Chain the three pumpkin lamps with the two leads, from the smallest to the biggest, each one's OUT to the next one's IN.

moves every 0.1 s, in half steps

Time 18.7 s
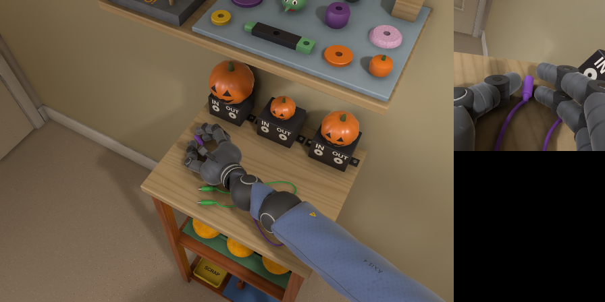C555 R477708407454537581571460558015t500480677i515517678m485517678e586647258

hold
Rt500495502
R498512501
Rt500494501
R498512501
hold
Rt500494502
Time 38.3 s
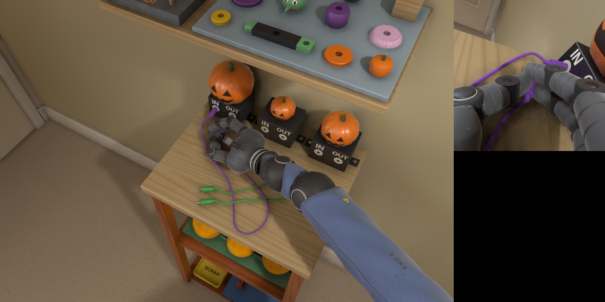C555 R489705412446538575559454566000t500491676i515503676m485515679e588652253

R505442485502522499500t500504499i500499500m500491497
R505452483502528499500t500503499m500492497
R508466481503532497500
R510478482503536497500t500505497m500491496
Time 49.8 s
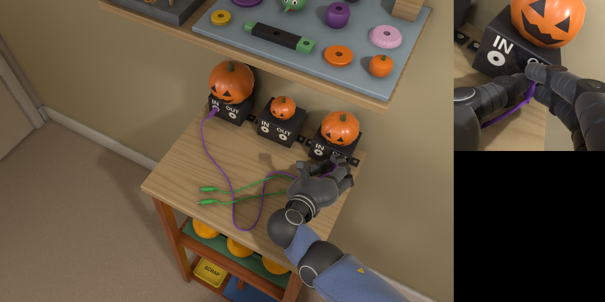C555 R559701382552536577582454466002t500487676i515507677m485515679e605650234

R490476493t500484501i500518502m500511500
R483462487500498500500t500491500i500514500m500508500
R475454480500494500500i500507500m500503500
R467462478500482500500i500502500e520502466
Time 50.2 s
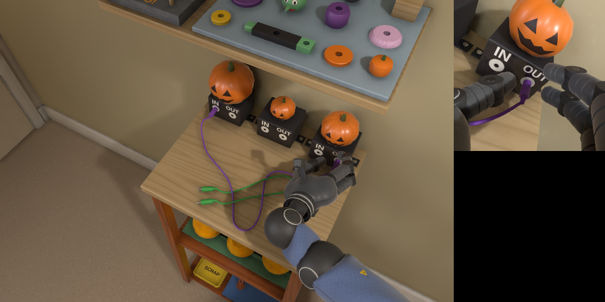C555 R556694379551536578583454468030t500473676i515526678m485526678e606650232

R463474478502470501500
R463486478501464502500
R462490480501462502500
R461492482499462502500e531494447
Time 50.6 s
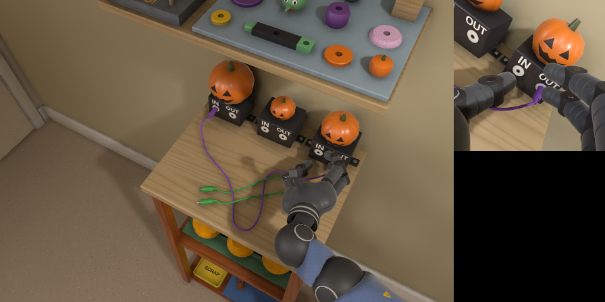C555 R547690375530536588588455489030t500473676i515526678m485526678e612650221

R461494484499462502500e530482455
R463494485501462502500e527480458
R463494483499460502500e527476460
R465494483499460502500e523476465
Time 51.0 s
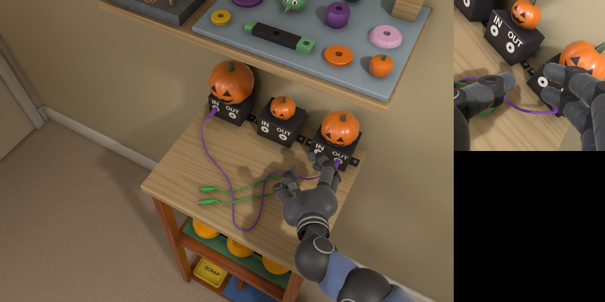C555 R538689372504536593588455514030t500473676i515526678m485526678e617646212

R465496485499462504500e519478472
R464496487499462504500e517478478
R464496487499460502500e513478483
R464496487499460502500e512478489
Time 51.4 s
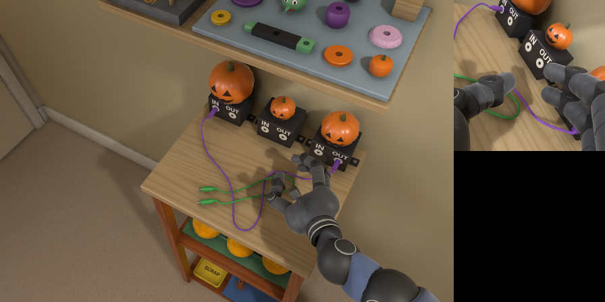C555 R530689369477536590582457538030t500473676i515526678m485526678e621641208

R464496487499462502500
R464498487498462501500
R466498490498462501500
R466500490498460501500
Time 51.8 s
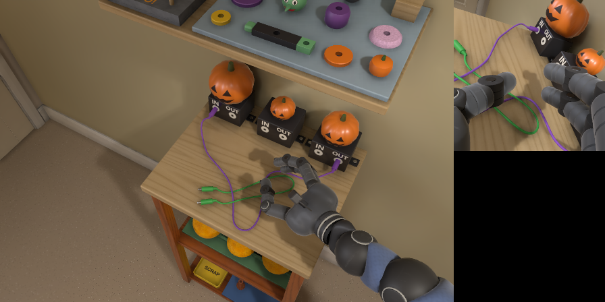C555 R522689367453537580568458560030t500473676i515526678m485526678e622638208

R464500489499460502500
R464500489499462502500e491488529
R464504489498462499500e489484536
R464504489498462499500e486486542
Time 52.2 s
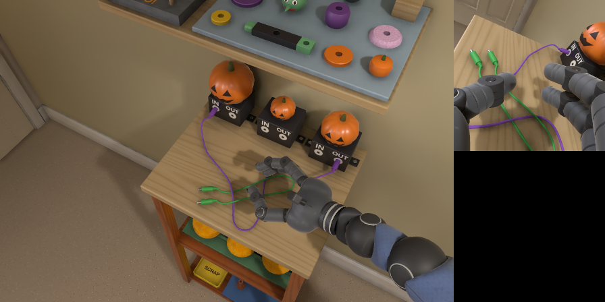C555 R514690364432537563548458577030t500473676i515526678m485526678e620635214

R461504490498462501500e482490547
R459508490498462501500e478488552
R461510490500464500500
R461512490500464500500
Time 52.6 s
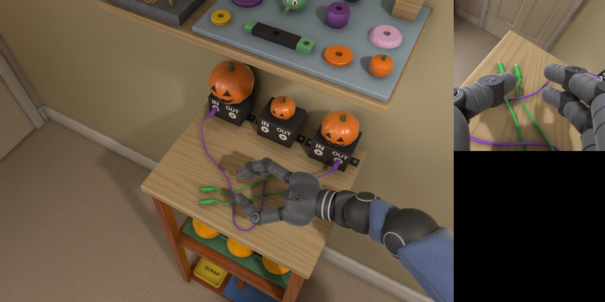C555 R505692362417537541525459588030t500473676i515526678m485526678e616632224

R461514490498464499500
R465514492498468499500
R469512491500472500500
R475510493501478498500
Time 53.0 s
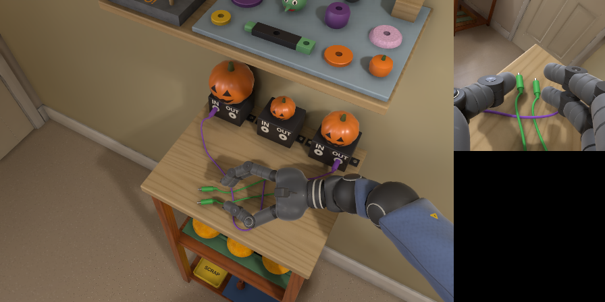C555 R498695359409536519503459591030t500473676i515526678m485526678e610630237

R483508495499486498500
R490502497498492499500
hold
R498498499
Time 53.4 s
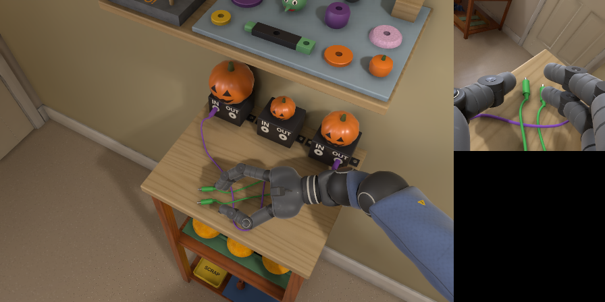C555 R495697359408537513496460592030t500473676i515526678m485526678e607629242

hold
R496500501t500503501i500496500m500495500
R486506506501496498500t500504501i500495500
R474514511501490498500t500504500i500495500m500494500
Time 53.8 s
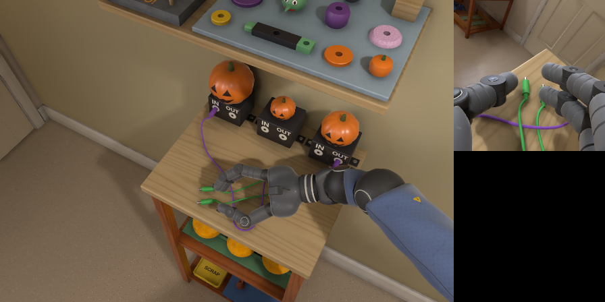C555 R494698360408537510494460591024t500476677i515522678m485522678e605629244

R466520515501486498500t500506500i500495500m500494500
R468524516501486498500t500504499i500498499m500497499
R474522511502488501500t500511496i500492497m500492497
R479524506500492500500t500503499i500497499m500497499
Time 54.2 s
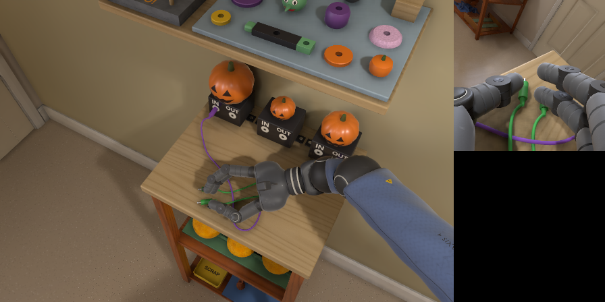C555 R488704363407537502485459590009t500484675i515516677m485515677e597629254

R489526503501496498500t500509497i500493498m500493498
R491524502t500497502i500502502m500503502
R496518499t500502500i500499500m500498500
R497512497t500495503i500503502m500504502
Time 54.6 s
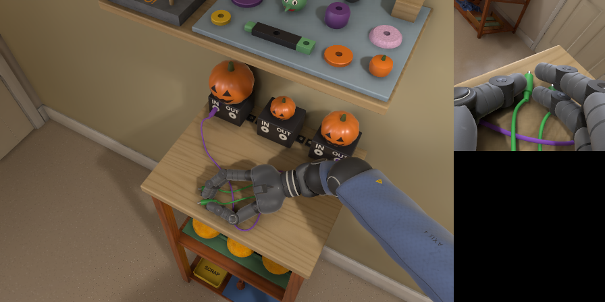C555 R487708363407538500484459590007t500486675i515515677m485514677e594631257

R499510498t500495502m500503501
R498510499t500494502m500504501
hold
Rt500493502
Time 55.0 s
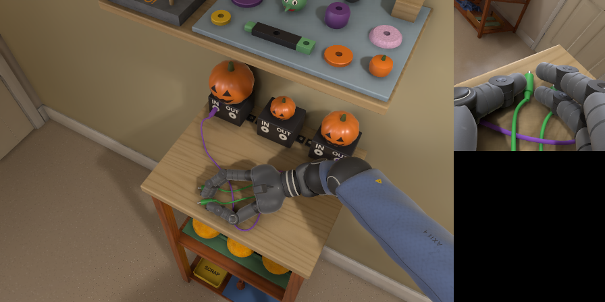C555 R487709363407538500484460590010t500485675i515517678m485517678e594631257

R496510499500500500500t500492502
hold
Rt500491503
Rt500491503
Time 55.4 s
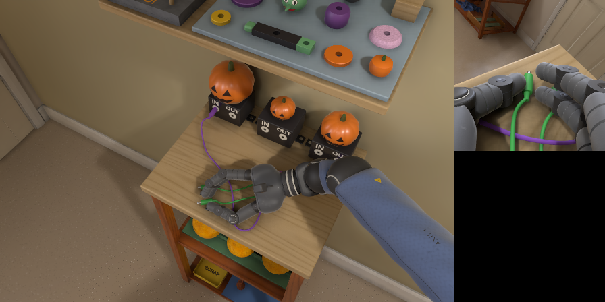C555 R487709364407538500484460590010t500484675i515517678m485518678e593631257

Rt500490503
Rt500498503i500496500m500496500
R499510498504498499500t500501502i500495500m500495500
R499510498506498500500t500502501i500495500m500495500
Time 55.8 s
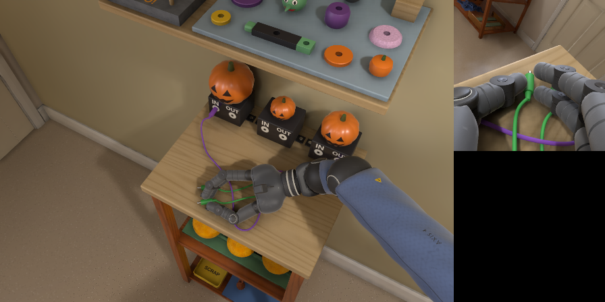C555 R487709363407538500483459590006t500486676i515513678m485516679e593631258

R496508499508498500500t500504501i500494500m500494500
R496508499508498500500t500504500i500495500m500493499
R496508499508498500500t500499500i500494500m500498499
R496508499508496500500i500494500
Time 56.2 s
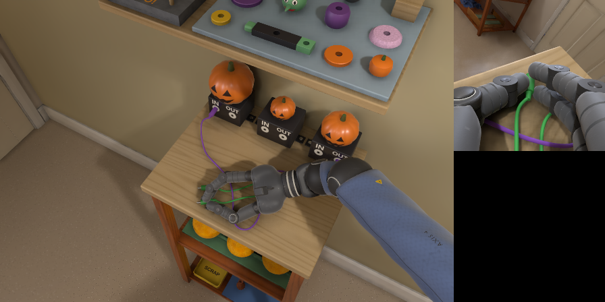C555 R487709363407538500482455588000t500488676i515507678m485515679e594631257

Rt500501500i500499500m500496499
Rt500505499i500498498m500492498
R498508499504500501500t500509497i500495497m500489496
Rt500512495i500493496m500487495
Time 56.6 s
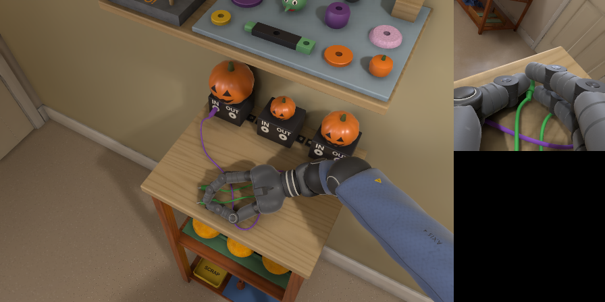C555 R487709363408539500481455587000t500490676i515504677m485515679e594630257

hold
hold
hold
R498498499
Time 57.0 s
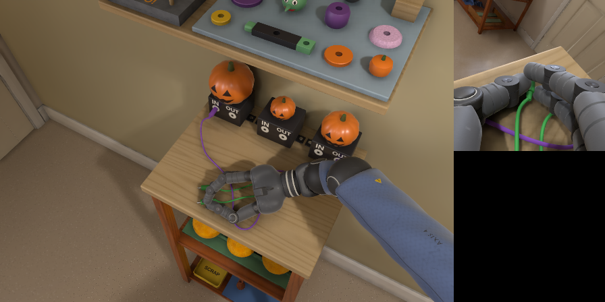C555 R487709363408539500481454587000t500491676i515503676m485515679e594630257

R498488501
R498474501503504503500
R500458500503508503500
R504452501502516501500t500506497i500498499m500490496
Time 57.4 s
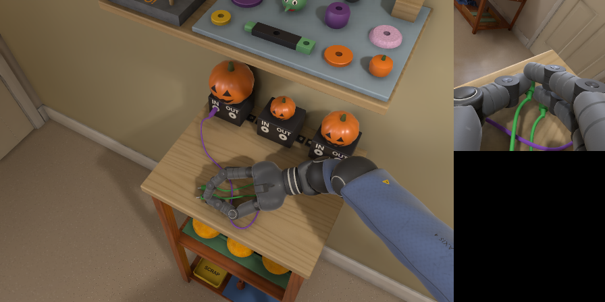C555 R487703364408538505486453587000t500491676i515503676m485515679e597630254

R505452506502526501500t500503498i500501500m500492497
R506460508502532501500t500504498i500499500
R507470511502536501500i500499500e538524442
R507476512502538501500i500499500
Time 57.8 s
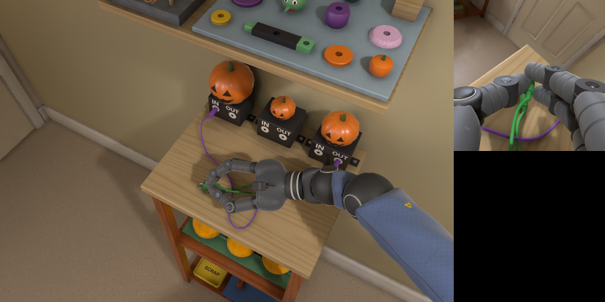C555 R489695367412538528507452588000t500490676i515504677m485515679e605633242

R507482511502536501500t500506498
R507488511502536501500t500507498i500498499m500491497
R505492510502538501500t500508497i500497498m500490496
R505494512502538501500t500509496i500496498m500489496
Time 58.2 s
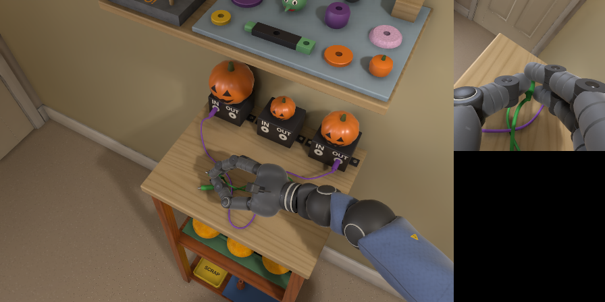C555 R491693370423538552531452582000t500490676i515503676m485515679e610639232

R505496512502538501500t500510495i500495498m500488495e508522473
R505496512502538499500t500509496i500497499
R505496512502536499500t500509496i500496498
R503498511502536499500t500510496m500487495
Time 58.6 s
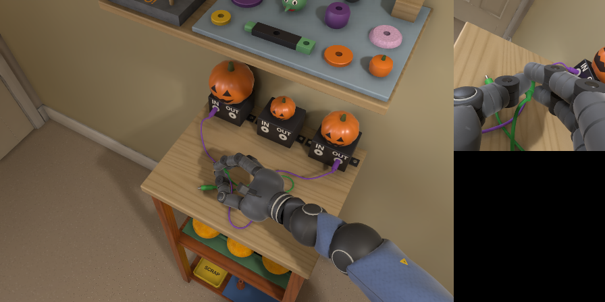C555 R494692374441538571552451570000t500491676i515503676m485515679e611643227

R502500513502538499500t500509496m500488495
R502498513502538499500t500510495i500496498m500487495
R502498513501538498500e484524512
R502500515501538498500e480524517
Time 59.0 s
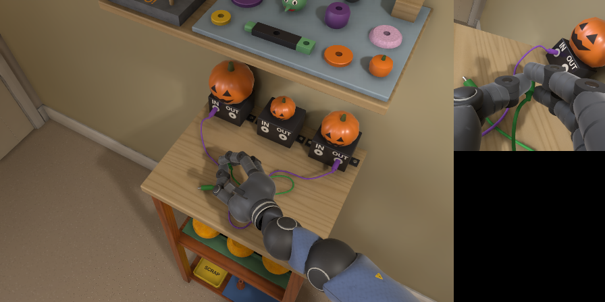C555 R496692377464537585569450552000t500491676i515503676m485515679e609649228

R502500515501536498500e473530521
R500500515501536498500e467532526
R502500515502538499500e464532531
R501500517502538499500
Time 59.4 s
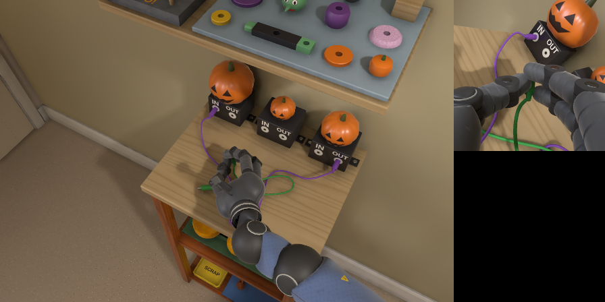C555 R498693381488537592581450531000t500491676i515503676m485515679e602655233

R501500517501538496500
R501500519501538496500e450522548
R501500519501538498500e447508557
R501498519501538498500e448494564
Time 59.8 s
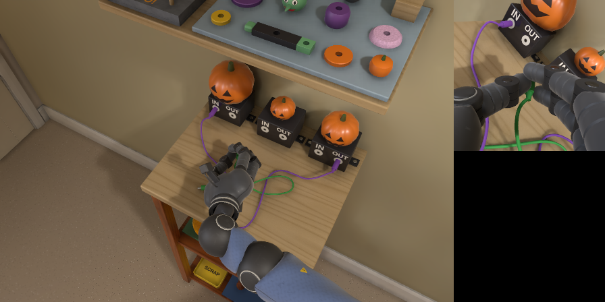C555 R500693385515537592586449507000t500491676i515503676m485515679e593660243

R501500519501538496500e445478573
R503500520499538496500e443466579
R503498520499538496500
R502496521501538496500
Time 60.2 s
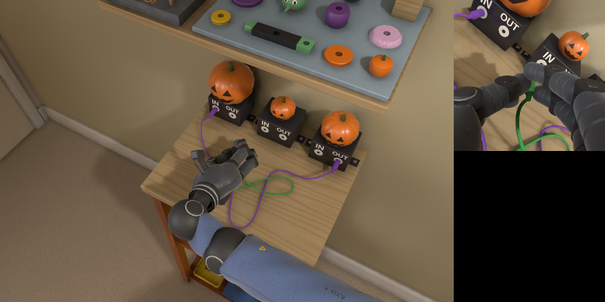C555 R502694389540537584584448483000t500491676i515503676m485515679e582653259

R502498521499538498500
R503498520499536498500
R502500515499530498500
R502498515499522498500
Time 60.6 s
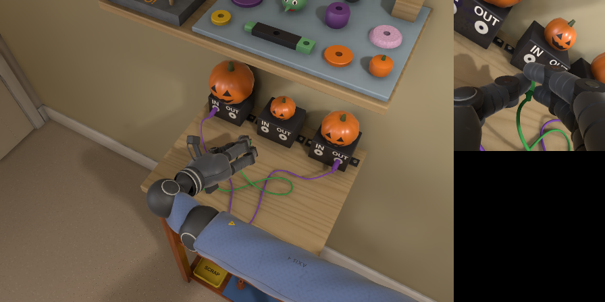C555 R504694393559537572577447464000t500491676i515503676m485515679e569649271

R501496511501516498500t500508497i500497499m500489496
R499496504501510498500t500505498i500499500m500491497
R498496501t500503498i500501500m500492497
Rt500504498
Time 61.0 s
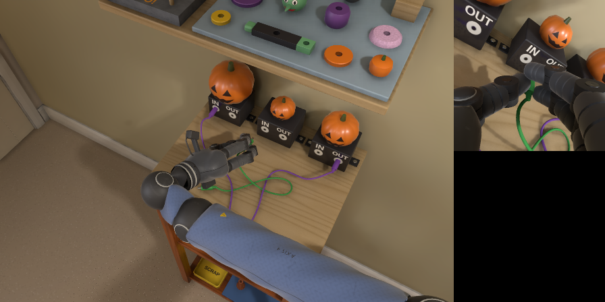C555 R505694394564536568574446460000t500490676i515503676m485515679e564648275

hold
R498496501
R497488511498502499500
R499478523495506496500
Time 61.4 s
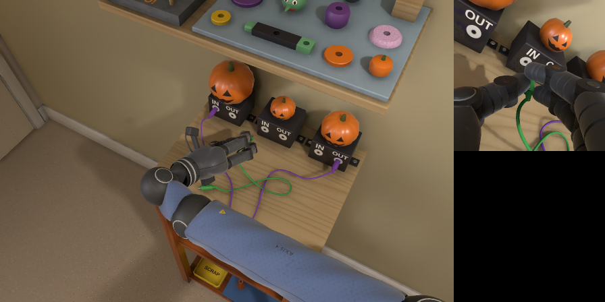C555 R505693396565537567573445459000t500490676i515504676m485515679e563649275

R503468538492508493500
R507462554492508493500
R511468560493506494500t500505498i500499500
R520478558495504494500t500506498i500498500m500491497
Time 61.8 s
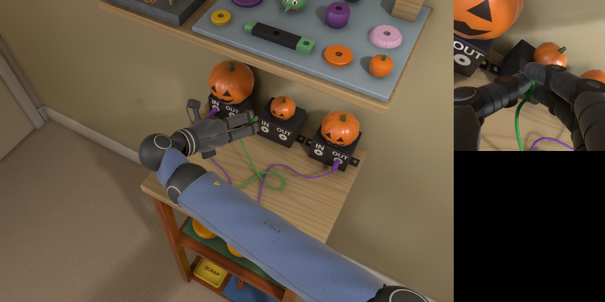C555 R508686407570538560568440459000t500490676i515504676m485515679e555651279

R522488551t500508497i500497499
R523498540t500509496i500496498m500489496
R517508528t500510496
R511516520t500510495i500495498m500487495
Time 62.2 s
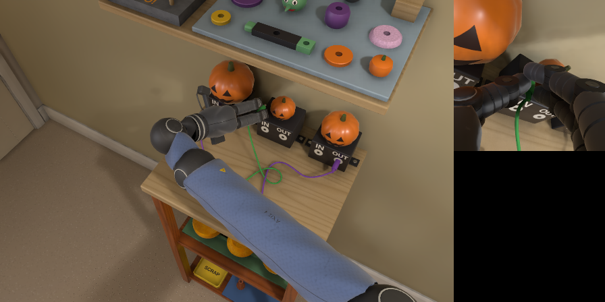C555 R513687416571538560568439459000t500491676i515503676m485515679e551653280

R505518510t500508497i500497499m500489496
R499518502t500505498i500499500m500491497
R499516498t500503499i500501500m500492497
R499514498t500504498
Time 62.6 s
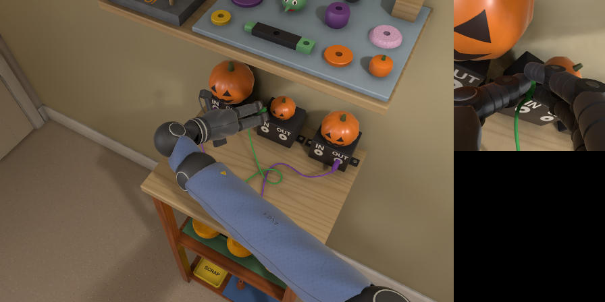C555 R514691417570537560568439459000t500490676i515504677m485515679e550654280

R499510498i500499500
R499512498t500505498i500498499m500490496
Rt500506498i500497499m500488496
R499504498t500507497i500496498m500486495
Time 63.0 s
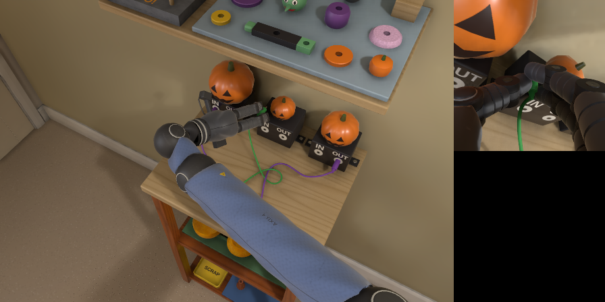C555 R513692417570537560568439459000t500492675i515504677m485517680e550655280

R501496498t500507497m500484494
R499486496t500508496i500495498
R495474488
R492468479t500506497i500498499m500488495
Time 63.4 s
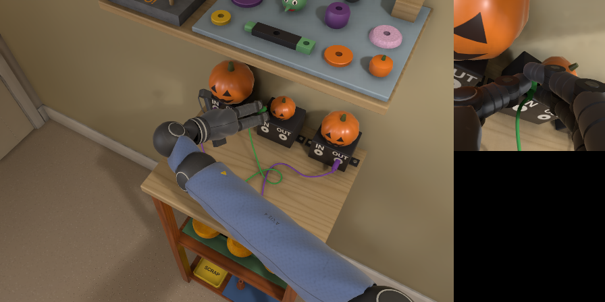C555 R513689415570538560568439459000t500491676i515503676m485516679e551654280

R488472463t500503499i500501500m500490497
R489480447
R498492430502500501500i500499500
R513502420503498503500t500506497m500490496
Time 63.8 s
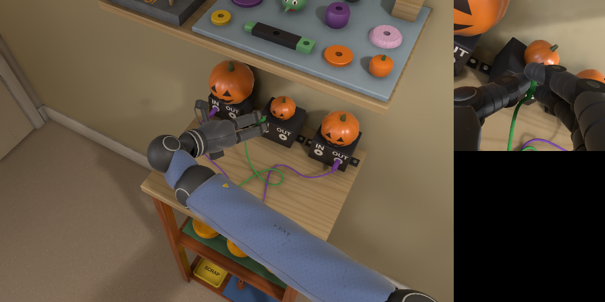C555 R512686402570537561569440459000t500490676i515503677m485515680e559650277

R532508420505496506500t500508497i500497499m500489496
R549510427507494506500t500509496i500497498m500488495
R561512437508492507500t500510496i500496498m500487495
R567514443510492507500i500496498m500486495
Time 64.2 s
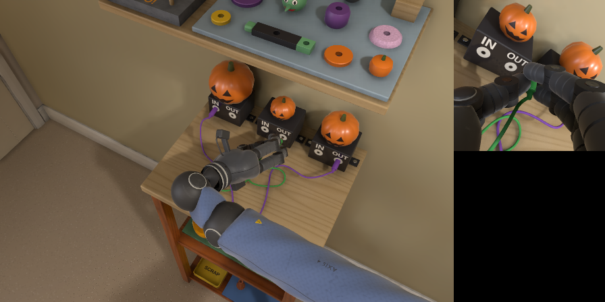C555 R524689387564537568574446460000t500490676i515503676m485515680e577646266

R568520445508492507500t500510495i500496498
R565524450508492509500t500508496i500497499m500488495
R558530461506494508500t500507497i500498499
R543536473505496506500t500504499i500501501m500491497
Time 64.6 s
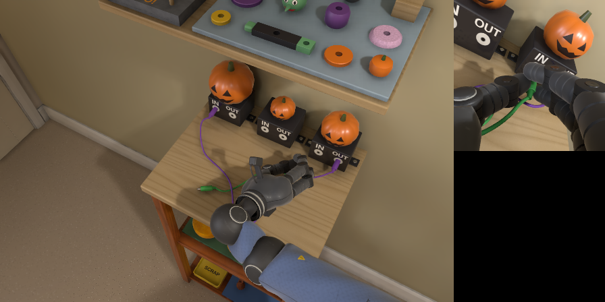C555 R537696377558537573579453461000t500490676i515503676m485515680e593644252

R525534487
R512526495502498501500
R502514499i500499500
hold
